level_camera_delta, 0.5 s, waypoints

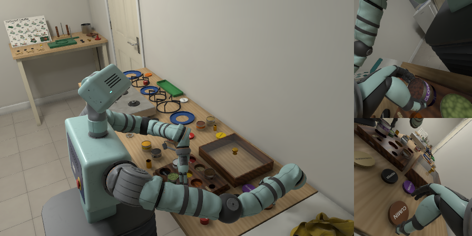R 332 917 905, 0 100 0, -35 0 94, 70, tips 12 -2 104, 20 80 105, 5 80 105. L -11 892 975, 1 100 0, -10 0 99, 45, tips 12 -9 105, 20 -67 105, 5 -67 105. Base. Camera 969, -2 51 86, 100 4 0

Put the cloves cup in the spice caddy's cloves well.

R500500500500500500501t500500500i500500500m500500500 L501505499500500500485t500480497i499511499m500511498 B500500500
